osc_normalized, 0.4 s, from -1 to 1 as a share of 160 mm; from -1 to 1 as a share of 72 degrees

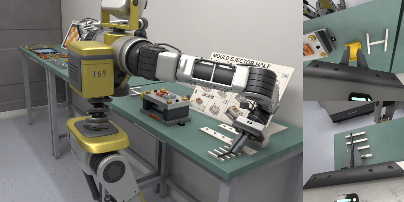R 312 -340 19, -76 -5 -65, -7 100 0, 6. L 298 301 177, 0 -1 -100, 38 93 -1, 21. Base. Camera -422 -959 488, 51 80 -32, 85 -52 4

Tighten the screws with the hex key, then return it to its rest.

[-0.003, 0.097, 0.232, -0.086, -0.011, -0.061, 0.99, 0.000, 0.000, 0.000, 0.000, 0.000, 0.000, 0.62, 0.000, 0.000, 0.000]
